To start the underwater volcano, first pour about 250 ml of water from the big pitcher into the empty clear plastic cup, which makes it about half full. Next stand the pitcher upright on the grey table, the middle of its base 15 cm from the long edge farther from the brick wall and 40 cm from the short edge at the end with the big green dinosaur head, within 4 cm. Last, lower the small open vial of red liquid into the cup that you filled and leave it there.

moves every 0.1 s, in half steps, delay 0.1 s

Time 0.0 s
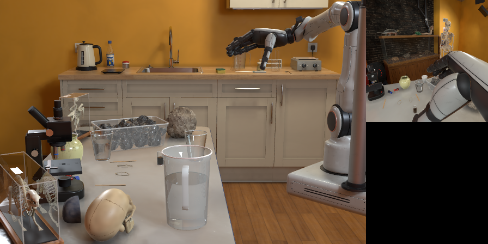C512 R562547761438567460424461552136t521485675i530648677m506649678r482650673l460647646e642508673

hold
Rt500498500i500503499m500501500
Rt500488495i500514493m500508495r500504498l500501499
Rt499477488i500524486m500521486r500508494l499508495
Rt499470480i500531474m500533477r500526481l499516489
Rt502475479m500527477r500531477l497526478
Rt500486487m500514485r500526478l496524476
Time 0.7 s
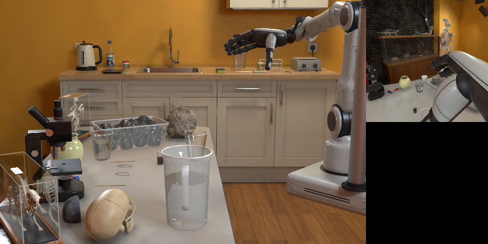C512 R562547761438567460424461552136t521457659i530680654m505681655r482674655l459662635e642508673

Rt501492492i500505494m500504493r500511488
Rt499498497i500502497
Rt500499498l499505494
Ri500499501m500499500r500499501l500502498
R494502498498500499500t500506504i500493508m500494507r500494507l503492509
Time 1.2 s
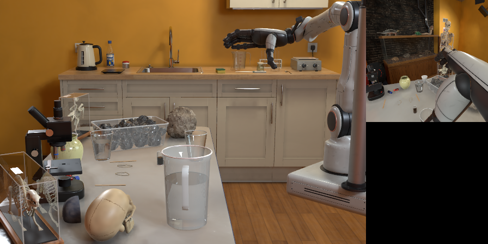C512 R562547761438567460424461552136t521447649i530684648m505685649r482685644l456677619e642508673

R483508494497500498500t500510509i500488512m500488512r500488512l504489513
R462518485496500495500t500512511i500487512m500488512r500488512l503489511
R439528477493500493500t500511509i500487511m500488511r500487511l501495505
R417536466489502491500t500510507i500495505m500495505r500495505l500497503
R405544456489504488500t500509505i500495504m500495504r500495504
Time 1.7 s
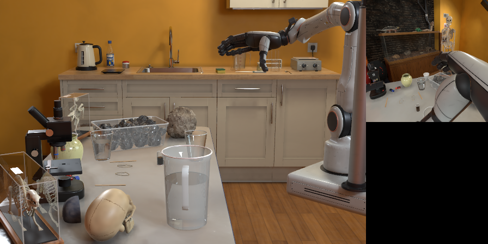C512 R552552757441568455422468553136t521461661i530668664m506670664r482669659l461663634e643508673

R396546443487506487500t500503503i500498501m500499500r500497503
R397546439488508490500t500502501i500493503m500496501
R401544432489510491500t500496497i500498501m500498502
R404544424491510492500t500500499i500501500m500501500
R410538418490512494500t500508502i500497501m500499500
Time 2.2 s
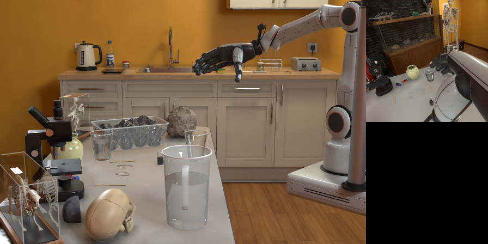C512 R522566738448568448421486560136t521466664i530664667m506666667r482666663l460662635e644508675

R416538413492514495500t500501501i500501500m500499501
R422536407492514497500t500503501i500499501m500498501
R426534400491512496500t500508503i500496502m500497502
R433532393491514499500t500499500i500501500m500500501
R439532387493514500500t500496499
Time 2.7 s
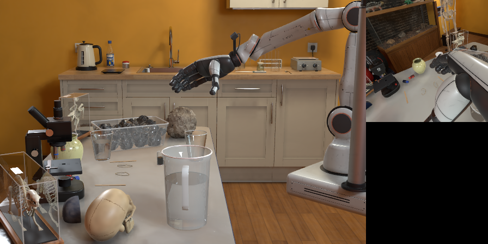C512 R500577713447566447428497569136t521475668i530661668m506663668r482666663l460662635e645508676

R450528382492514502500
R457524382491514503500
R467522377490512505500
R478518379491510506500
R488512381492510509500
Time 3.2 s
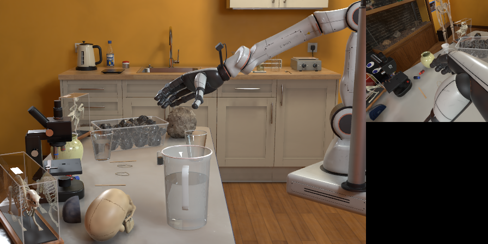C512 R489584684440561449436502577136t521469666i530664667m506665668r482666663l460662635e645508678

R498506373491510511500
R508502369489508514500
R518498369488504516500
R528494371488502519500
R539490376487500520500
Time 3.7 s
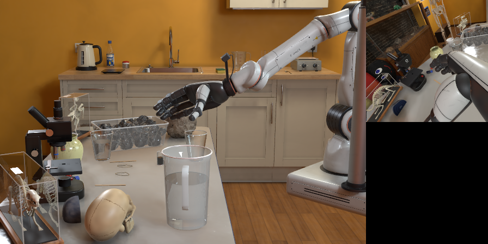C512 R490585649429550450444502583136t521469666i530664667m506665668r482666663l460662635e644508679

R549486379486498522500
R556486384485496524500
R558488395486492522500
R555490414487490520500
R544496438488490516500
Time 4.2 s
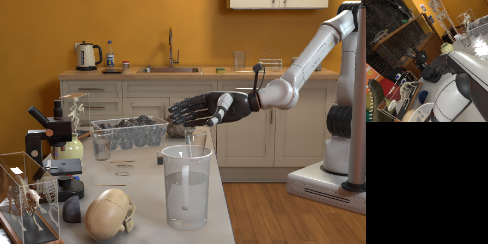C512 R504581618421529446444500583136t521469666i530664667m506665668r482666663l460662635e641508678

R529504462491490511500
R515508484
R505504496
hold
hold
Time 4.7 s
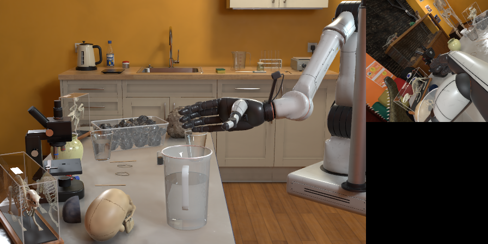C512 R510582611422521442440500580136t521469666i530664667m506665668r482666663l460662635e639508676

hold
hold
hold
R501498506
hold
hold
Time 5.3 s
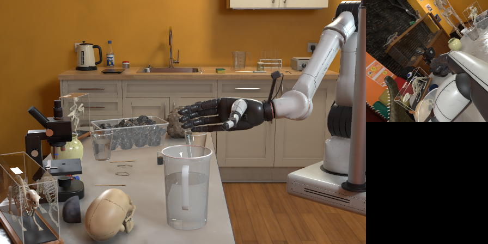C512 R510582611422521441440500580136t521469666i530664667m506665668r482666663l460662635e640508677

hold
R500508500
R498522499
R495544497
R493560496
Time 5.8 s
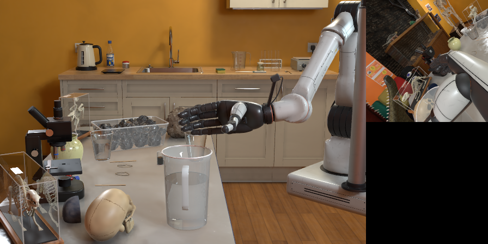C512 R509587610422521442440500580136t521469666i530664667m506665668r482666663l460662635e636508673

R490580494
R488592492
R488596492
R488598492
R486592489
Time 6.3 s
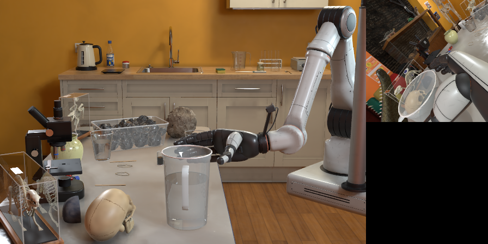C512 R506612608422521442440500580136t521469666i530664667m506665668r482666663l460662635e616515655

R483584486
R478572483
R474554481
R472540480
R472528480
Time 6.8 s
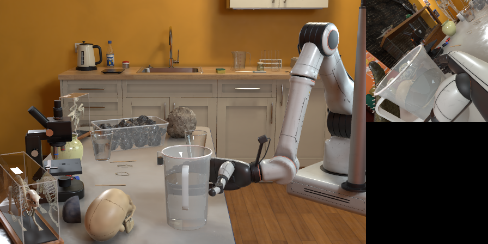C512 R499630603421521442440500580136t521469666i530664667m506665668r482666663l460662635e600527641

R476520485
R485512490
R495504497
hold
Ri500499500
hold
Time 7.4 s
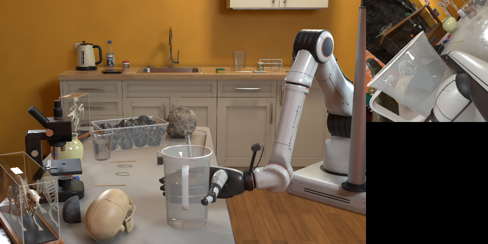C512 R495633600421521442440500580136t521469666i530665667m506665668r482666663l460662635e597530639

Rt500502501m500496502r500496502l500496503
Rt500505503m500494504r500494504l500494505
Rl500495504
Rm500495503r500495503l500495503
Rt500502501m500495503r500495503l500495504
Rt500501501m500495503r500495503l500495503
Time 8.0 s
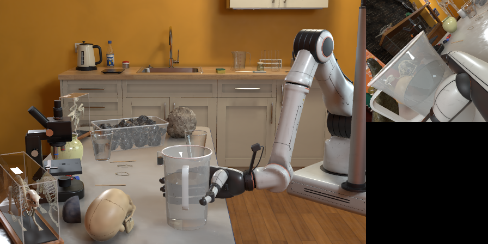C512 R495633600422521442440500580136t521474669i530664667m506657674r482657668l460653641e597530639

Rt500502501m500496503r500496503l500495504
Rt500503502m500495503r500496503l500495503
Rt500504502m500495502r500495503l500496503
Rt500504502m500494501r500494502l500497502
Rt500504502m500495500r500494501
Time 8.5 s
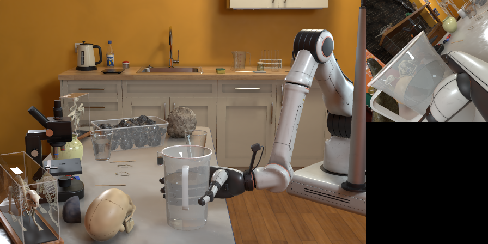C512 R495633600422521442440500580136t521478672i530664667m506650677r482651673l460647646e597530639

Rt500503502m500496500r500495500l500501499
Rt500503502m500494500r500496500
Rt500503502m500494500r500496500
R499498497t500504502m500494501r500496500
Rt501500500m500494501r500496500
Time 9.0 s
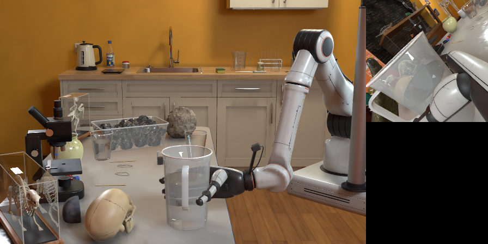C512 R495633600422522442440499580136t521482674i530664667m506641677r482643673l461646647e597530639

R500498500497500501500m500494500r500501500
Rt500512503i500496502m500497500r500505500l500499500
R501498498t500524505i500490503m500496500
Rt500532506i499486505m500493500
Rt500527504m500491500r500497501l499500500
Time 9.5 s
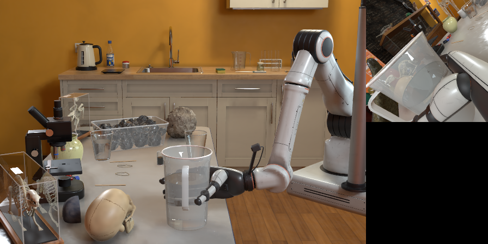C512 R495634600422521442440499580136t522490676i530657669m506638678r482646673l461645647e597531639

Rt499528505i500491505m500484500l500495503
Rt498527504
hold
Rt499531505i500492503m501485500l500498501
R497496501
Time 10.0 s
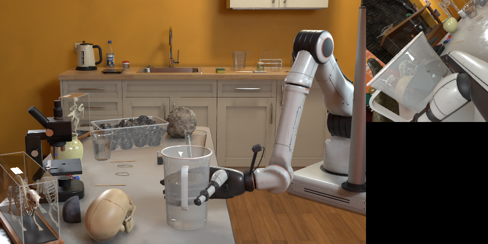C512 R495633600421521442440499580135t521490677i529655671m505638678r482643674l461643648e597531638

R497490501
R499480502
R498460506
R498438511t502530505i501492503r500499500l500501500
R497420527501504498500t505531505i501490504m501487500l501501499
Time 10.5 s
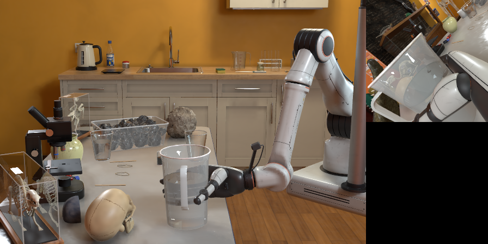C512 R495629601421520442440500580135t516490676i528654671m504639678r482644674l459645647e600527642

R496414547503508499500l502499501
R493422567503510499500
R491436577503510499500
R489446581500512500500m502486499l500502499
R490446579502514501500
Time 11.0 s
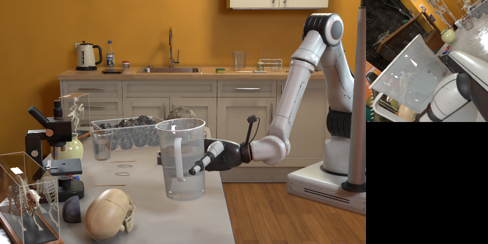C512 R492612617417521448447500585135t516491676i529655672m503639678r482644674l460646646e611516657

R490446582503514499500
R490448582501514498500i501490503l501497501
R489450583500514500500
R491456584500514500500l501500500
R492462587499514502500r500498500l500504498
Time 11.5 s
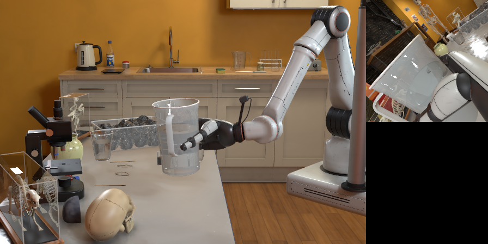C512 R488599642411520458458501591134t515491677i529654671m503640678r482644674l460646646e620511668

R492466590499516502500
R494474591497516501500m502486500l500496502
R494480591496516502500
R493486593493516503500
R493490593493516503500t502530504r500498500
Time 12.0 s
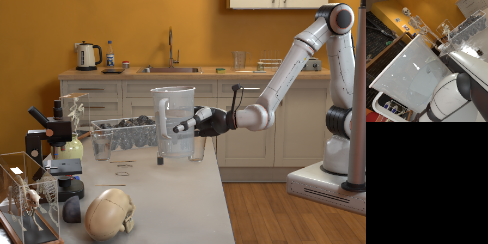C512 R486594664407516468468504595134t519491677i528653671m503639678r482643673l460647646e622510673

R494490594493516503500t503531504l501497502
R496490595493516503500
R496490592493516503500
R496490592493516503500t504528504r500497500l500499500
R493490593493516503500
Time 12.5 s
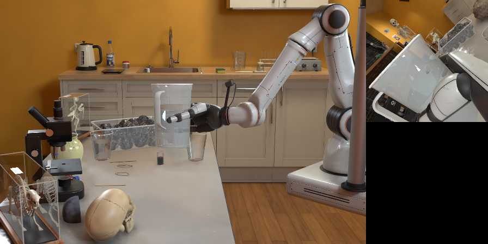C512 R483593690403509479480511597131t517494677i528653671m503639678r482643673l460646646e620511677

R494490594492516502500l500501499
R496490592492516502500r501496501l500503498
R496488592493516503500
R494492594491516503500
R496498592490516505500
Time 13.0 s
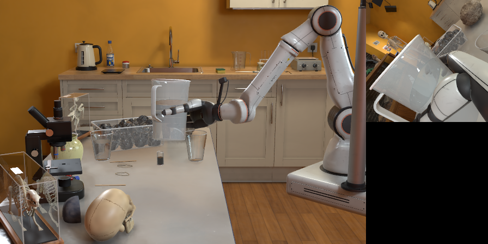C512 R480592716401504491491518598132t515494677i529654671m503640678r482643673l460648644e615512682

R500512588487516506500
R504530583482514510500
R508550572479512515500
R511560553478508516500
R515568536476506515500
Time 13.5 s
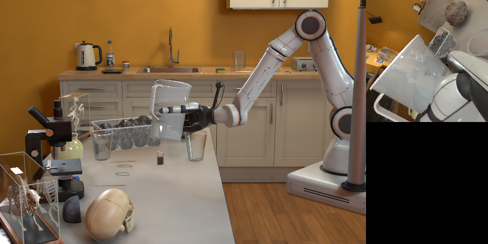C512 R480601739400492501498533594132t514494677i529654671m503640678r482644673l460649644e602518690

R515566524478504516500
R515556514481502514500
R511542509485500509500
R508524505490500505500
R507512504492502502500
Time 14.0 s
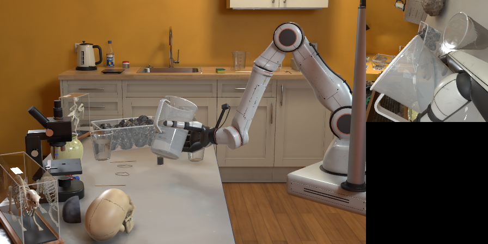C512 R483617745402478505493548587132t514495677i529655671m503640678r482644673l460649644e589527696

R503502502
hold
hold
hold
hold
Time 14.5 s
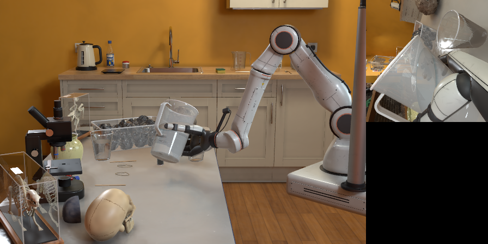C512 R484619745403478506494550586132t514495677i529655671m503640678r482644673l460649644e588528696

hold
R504490498
R505490496
hold
hold
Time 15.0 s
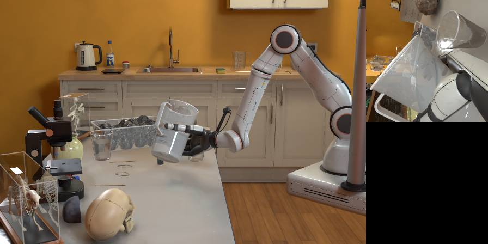C512 R484619745403478506494550586132t514495677i529655671m503640678r482644673l460649644e589527696

hold
R503490499
R506488499497500501500
R508486498493500503500
R510486495492500505500
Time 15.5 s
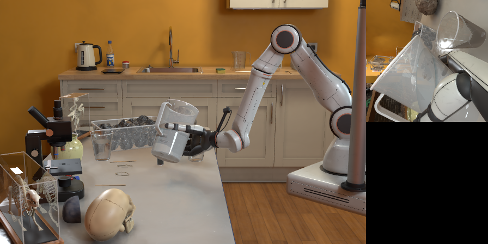C512 R485618745403477506494551586132t514495677i529655671m503640678r482644673l460649644e590527695

R513484494491500506500
R516484494491500506500
R515484495490500508500
R510488495490500508500
R507490497490500508500
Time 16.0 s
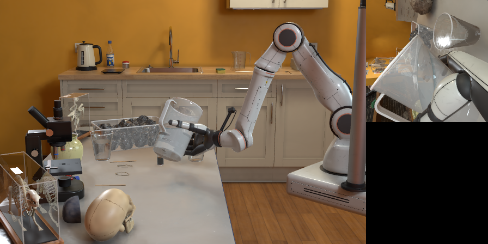C512 R488616743405471509490557581132t514495677i529655671m503641678r482644673l460649644e591526695

R503492499490500508500
R502490501491500506500
R500490500492500505500
R501488498492498505500
R501488498492498505500
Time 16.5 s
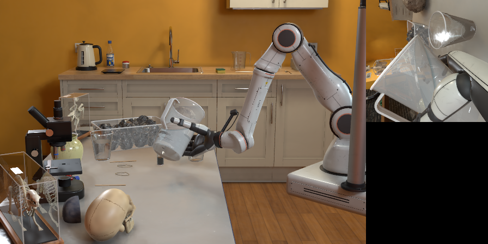C512 R488616743407465511485563576132t514495677i529655671m503641678r482644673l460649644e590526695

R500488500493500503500
R500488500493500503500
R500488500495500504500
R502488501496500502500
hold
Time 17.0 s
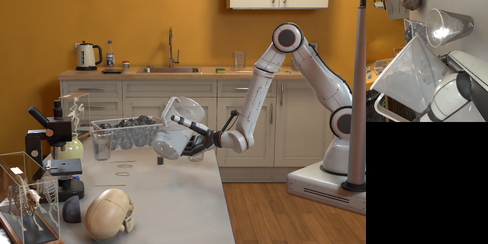C512 R488615743408462512483565574132t514495677i529655671m503641678r482644673l460649644e590526695

R501490498
hold
hold
hold
hold
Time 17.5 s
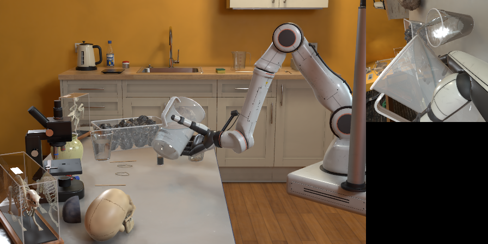C512 R488615743408462512483565574132t514495677i529655671m503641678r482644673l460649644e590526695

hold
R502490501497500501500
hold
R500490500496500502500
R500490500
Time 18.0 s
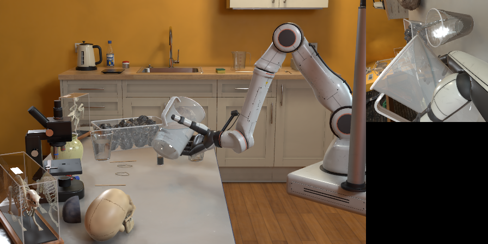C512 R488614743409461513482566573132t514495677i529655671m503641678r482644673l460649644e590526695

hold
hold
hold
hold
hold
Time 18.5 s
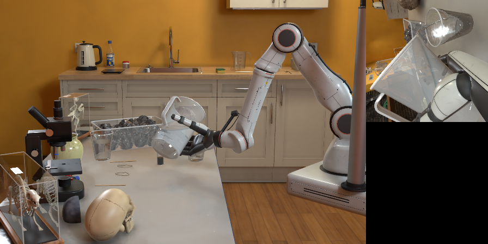C512 R488614743409461513482566573132t515495677i529655671m503641678r482644673l460649644e590526695

hold
R501490498497500501500
R501488498
R500488500496500502500
hold
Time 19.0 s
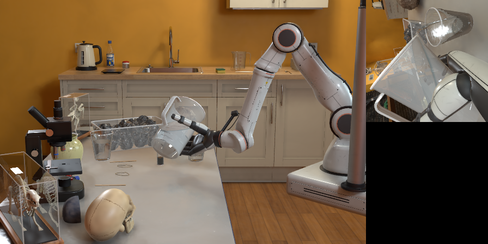C512 R488614743409460513481567572132t515495677i529655671m503641678r482644673l460649644e590526695

R502490501497500501500
hold
hold
hold
hold
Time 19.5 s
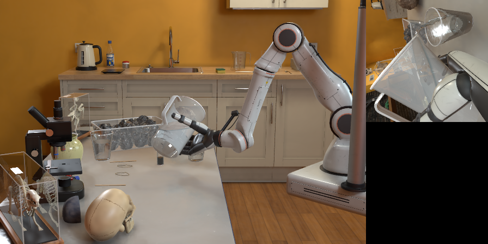C512 R488613743410459514481567571132t515495677i529655671m503641678r482644673l460649644e591526695

hold
hold
R500492500497500501500
R500490500
R501488498496500502500
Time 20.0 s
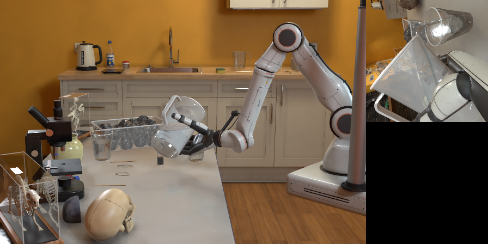C512 R488613743410459514480568571132t515495677i529655671m503641678r482644673l460649644e591526695

hold
R502490501497500501500
R502492501
hold
hold
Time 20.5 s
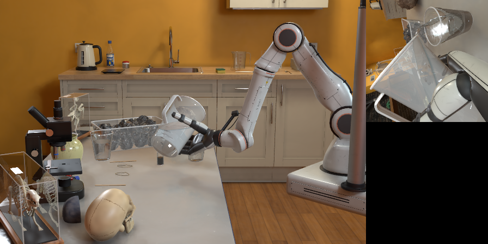C512 R488613743410458514479568570132t515495677i530655671m503641678r482644673l460649644e591526694

hold
hold
hold
R500490500497500501500
hold
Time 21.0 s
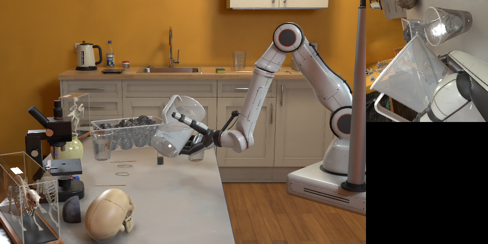C512 R488613743410458514479568570132t515495677i530655671m503641678r482644673l460649644e591526694

R500490500497500501500
hold
hold
hold
hold
